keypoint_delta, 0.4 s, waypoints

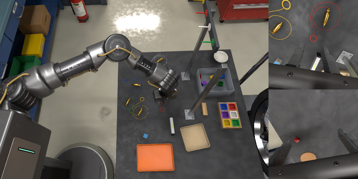R 56 937 -237, 0 100 0, 7 0 100, 110. L 117 988 380, 0 100 0, 99 0 16, 40. Base. Camera 1099, -3 91 42, 100 4 0

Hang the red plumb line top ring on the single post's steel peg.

R500500500 L511549511501501491500501507 B500500500
